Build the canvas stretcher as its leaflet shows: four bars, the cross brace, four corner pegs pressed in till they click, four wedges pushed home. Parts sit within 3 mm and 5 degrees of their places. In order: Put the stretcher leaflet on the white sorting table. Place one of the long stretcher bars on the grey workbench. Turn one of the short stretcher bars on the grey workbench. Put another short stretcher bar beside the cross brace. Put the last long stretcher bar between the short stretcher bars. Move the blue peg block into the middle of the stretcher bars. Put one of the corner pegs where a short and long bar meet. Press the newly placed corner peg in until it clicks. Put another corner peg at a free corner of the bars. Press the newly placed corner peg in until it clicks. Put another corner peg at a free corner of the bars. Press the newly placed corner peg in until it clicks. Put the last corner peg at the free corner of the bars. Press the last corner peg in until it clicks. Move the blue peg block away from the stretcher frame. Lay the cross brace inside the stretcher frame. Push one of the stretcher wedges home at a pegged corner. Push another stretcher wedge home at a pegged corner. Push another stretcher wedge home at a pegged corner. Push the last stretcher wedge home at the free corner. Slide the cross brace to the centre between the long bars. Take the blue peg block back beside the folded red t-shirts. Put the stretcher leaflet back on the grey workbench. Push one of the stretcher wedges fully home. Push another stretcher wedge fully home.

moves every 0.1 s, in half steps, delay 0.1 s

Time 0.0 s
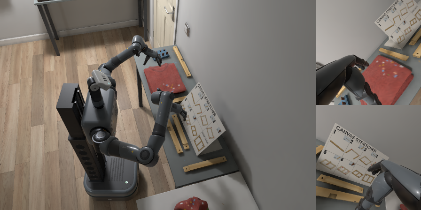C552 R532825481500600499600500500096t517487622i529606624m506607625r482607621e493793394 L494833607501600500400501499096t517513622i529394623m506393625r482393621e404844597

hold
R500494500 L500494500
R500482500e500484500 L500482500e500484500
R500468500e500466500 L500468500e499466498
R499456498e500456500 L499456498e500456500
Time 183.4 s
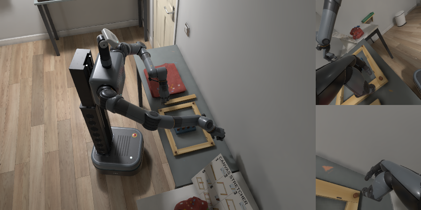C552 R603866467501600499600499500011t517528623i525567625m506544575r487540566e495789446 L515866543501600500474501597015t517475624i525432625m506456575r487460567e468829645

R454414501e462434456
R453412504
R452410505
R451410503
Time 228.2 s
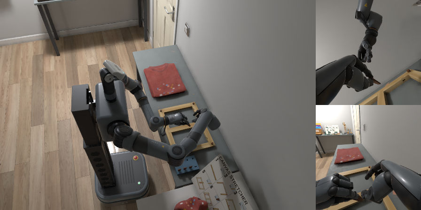C552 R566849494447583519535501594018t517523623i526570625m506544575r487540566e528791396 L555862495575564519439577482000t517461624i524446625m506455565r487458558e463850561

R475538507 L495500518499490494500
R478532505500500500500
R487520506 L501500502
hold
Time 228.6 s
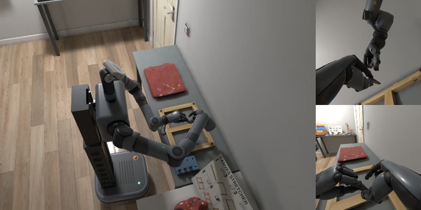C552 R561858496446582519533501594018t517523623i526570625m506544575r487540566e528795397 L554861499576560524445580477000t517461624i524446625m506455565r487458558e461851561

hold
R499500498
hold
hold
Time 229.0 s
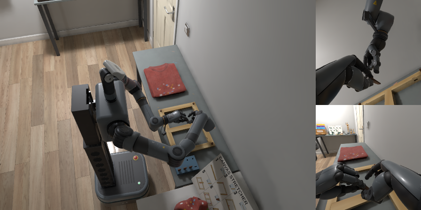C552 R560859497446582519533501594018t517523623i526570625m506544575r487540566e528796397 L554861500576560524445580477000t517461624i524446625m506455565r487458558e461851561

hold
R500506500503504507500e502500504
R500510500507508515500
R498514501505506515500
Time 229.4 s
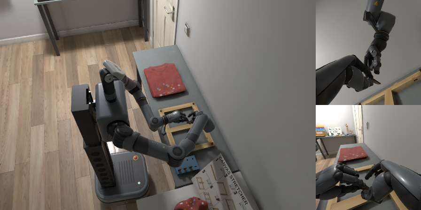C552 R560859497443580521535500594018t517523623i526570625m506544575r487540566e528796397 L554861500576560524445580477000t517461624i524446625m506455565r487458558e461851561

R495516502502504510500
R491514504
R488512503501502502500
R492508502
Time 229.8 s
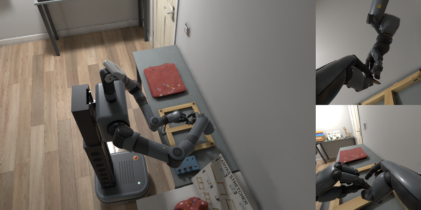C552 R559862497439576524538501593018t517523623i526570625m506544575r487540566e527799397 L554861499576560524445580477000t517461624i524446625m506455565r487458558e461851561

hold
R500500500
hold
Rt500503500i500497500
Rt500505500i500494500
hold
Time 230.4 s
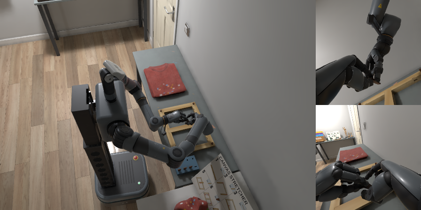C552 R558863497439575525538501592017t517523623i526570625m506544575r487540566e527799397 L554861500576560524445580477000t517461624i524446625m506455565r487458558e461851561

Rt500504500i500494500
Rt500504500i500494500
Ri500494500
Rt500504500i500499500
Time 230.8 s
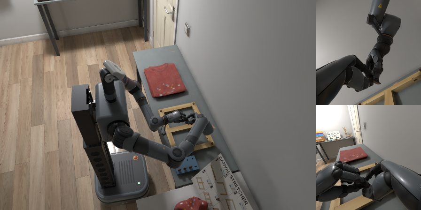C552 R558863497439575525538501592008t517529624i525562625m506544575r487540566e527799397 L554861499576560524445580477000t517461624i524446625m506455565r487458558e461851561

Rt500503499i499495498
Rt501506498i500491497m500500498r500500498
Rt501508497i499489496m500500497r500500497
Rt501508498i499490497m500500497r500500497
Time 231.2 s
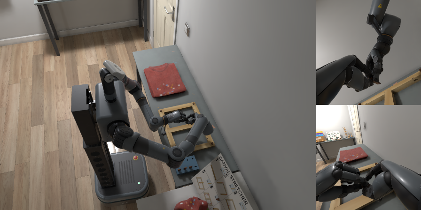C552 R558863497439575525538501592006t517530623i525561625m506544574r487540566e527799397 L554861499576560524445580477000t517461624i524446625m506455565r487458558e461851561

Rt501508498m500500497r500500497
Rm500500497r500500497
Rm500500497r500500497
hold
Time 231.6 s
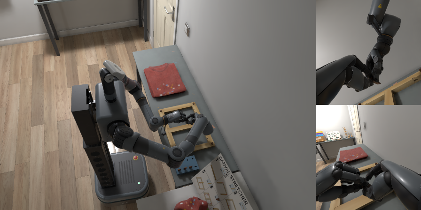C552 R558863498439575525538501592006t516530623i525560625m506544570r487540562e527799397 L554861499576560524445580477000t517461624i524446625m506455565r487458558e461851561

Rm500500497r500501497 Lt501495499i500505498
Lt500498499i500502499
Lt500501500i500499500
Rm500500497r500501499 Li500499500
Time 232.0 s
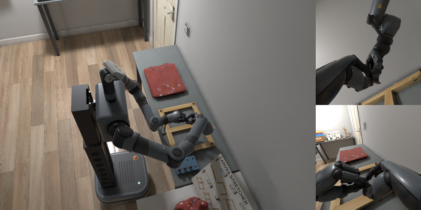C552 R558863498439575525538501592006t516530623i525560625m506544566r487541558e527799397 L554861499576560524445580477000t517461624i524446625m506455565r487458558e461851561

Lt500502500i500498500
Lt500503500i500498500
Rt502507499i499492498m500501499r500501499 Lt500506500i500494500m500500501r500500501
Rt503504499i500495498m500500501r500501500 Lm500501505r500501505
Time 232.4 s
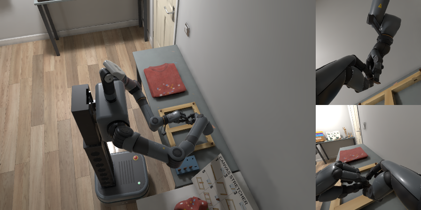C552 R558863497439575525538501592006t516530623i525560625m506544564r487542557e527799397 L554861500576560524445580477000t517463624i524444625m506455565r487458558e461851561

Rm500500502r500500501 Lm500500506r500501505
Rt502505499m500499503r500499502 Lm500500506r500501505
Rr500499502 Lm500500504r500501504
Lm500500503
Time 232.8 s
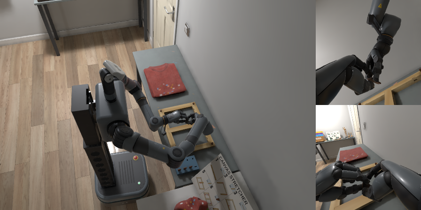C552 R558863497439575525538501592007t517529623i525560625m506544565r487542558e527799397 L554861500576560524445580477004t517468624i525438625m506456571r487459563e461851561

Lm500500502r500500502
hold
hold
R513514500 L485488496
R527528496500498496500 L474480492499500503500
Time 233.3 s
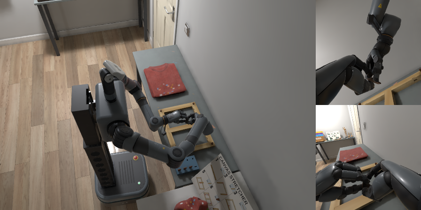C552 R558863497439575525538501592007t517529623i525560625m506544566r487542559e527799397 L554861500576560524445580477005t517468624i525438625m506456575r487460567e461851561

R530526489498492486500 L485490496497500512500
R530516480495488474500t500507499i499494499m500500501 L501502502496502524500
R528510474492486468500t500505499i499495499 L511512506492504530500e503498501
R526506470491484467500 L517516508491502533500e506496499
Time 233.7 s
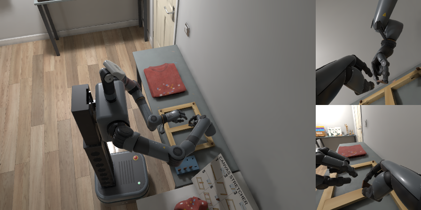C552 R564868495446582520533499594006t517529623i525560625m506544567r487542559e528802400 L551860499570567522437574476005t517468624i525438625m506456575r487460567e459851561

R524506471491484467500t502505499r500500501 L520516506492502535500e509498496
R526508470493484466500 L520516506492504535500e512500492
R526508470496484467500 L519518507491504533500e515498493
R524508471496484467500 L519516507491502533500
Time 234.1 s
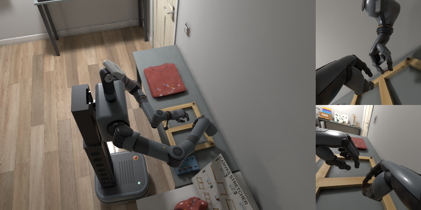C552 R571871488467594509521498598006t517529624i525560625m506544567r487542560e528798397 L555864500551585516420553473005t517468624i525438625m506456575r487460567e461851561

R524508471498484466500 L520516506493502534500
R524508471498484466500 L520518506493504534500
R525510469498484466500 L520518506492504535500
R523514470500484467500e493494479 L521520508493502534500
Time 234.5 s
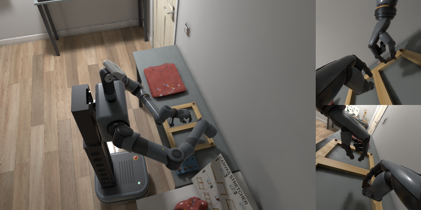C552 R577873481491600505507496600006t517529624i525560625m506544567r487542560e526797393 L558869501527596509409529472005t517468624i525438625m506456575r487460567e466850558

R518530476500486471500e493502485 L521524508494502531500
R513544481499490478500 L519528507494502529500
R507550490499496489500 L511534504495502518500
R504544498 L504536500
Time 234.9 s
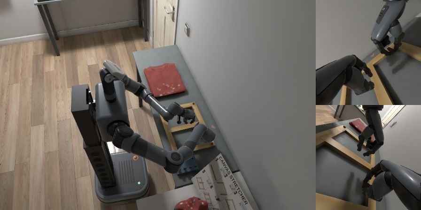C552 R582879476512599504496496600006t517529624i525560625m506544567r487542560e524798389 L562875503503600504404504472005t517468624i525438625m506456575r487460567e472849555

R500528500 L498526501
R498510501 L498510501500500500500
hold
hold
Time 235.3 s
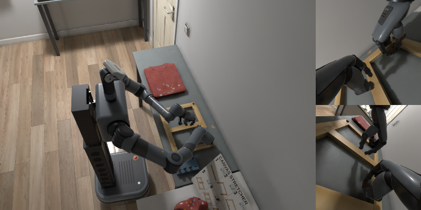C552 R583885475514599504496496600006t517529624i525560625m506544567r487542560e524802391 L562880503500600503404501473005t517468624i525438625m506456575r487460567e471850554

hold
R504506494502500504500 L501508502
R507512490504498505500 L501516502498500501500
R506516493 L501518502
